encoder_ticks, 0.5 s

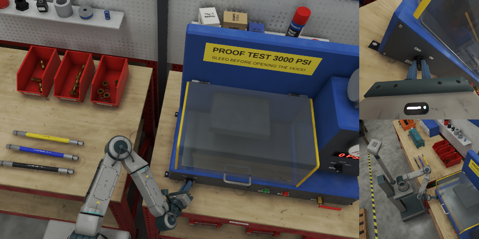R joints 1 78 -68 139 -21 -108 -172, 412 -345 60, 89 -32 -32, 0 -70 71, 11. Torso joints 562. Camera -91 -307 1418, 53 3 -85, 14 -99 5
2061,2939,1276,3635,1806,816,93,11,562

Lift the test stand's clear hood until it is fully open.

2056,2950,1276,3635,1832,823,84,40,561
